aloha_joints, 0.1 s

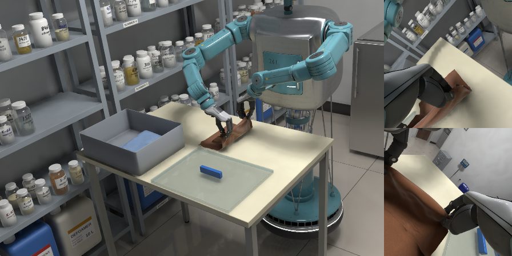R joints 78 29 -86 76 106 -53 -55, 524 -61 70, 2 5 -100, 1 100 5, 0, tips 18 45 121, 26 56 125, 5 52 123. L joints 94 15 -111 111 70 -37 12, 345 -65 76, 3 4 -100, 1 100 4, 0, tips 15 -42 122, 16 -57 125, 4 -55 124. Torso joints 301. Base. Camera 1858 994 953, -66 -61 -44, -63 76 -12
[1.641, 0.265, -1.933, 1.930, 1.217, -0.651, 0.218, 0.00, 0.015, -0.042, 0.122, 0.016, -0.057, 0.125, 0.004, -0.055, 0.124, 1.369, 0.499, -1.499, 1.326, 1.850, -0.925, -0.951, 0.00, 0.018, 0.045, 0.121, 0.026, 0.056, 0.125, 0.005, 0.052, 0.123, 0.301, 0.000, 0.000, 0.000]

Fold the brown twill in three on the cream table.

[1.649, 0.216, -1.923, 1.901, 1.235, -0.683, 0.230, 0.00, 0.018, -0.063, 0.112, 0.020, -0.039, 0.117, 0.005, -0.048, 0.120, 1.352, 0.554, -1.465, 1.352, 1.877, -0.931, -1.000, 0.00, 0.018, 0.064, 0.112, 0.020, 0.039, 0.117, 0.005, 0.048, 0.121, 0.301, 0.000, 0.000, 0.000]
